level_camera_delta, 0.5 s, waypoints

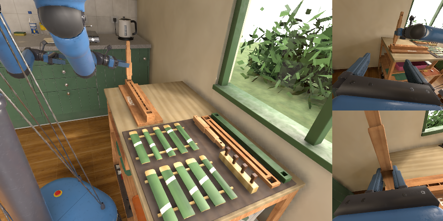R -234 412 1246, 89 26 38, 39 0 -92, 29. L -646 420 1278, 98 14 10, 11 0 -99, 94. Base. Camera 589, 4 52 86, 100 -7 0

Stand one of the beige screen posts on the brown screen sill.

R499516500500500500471 L500500500 B500500500
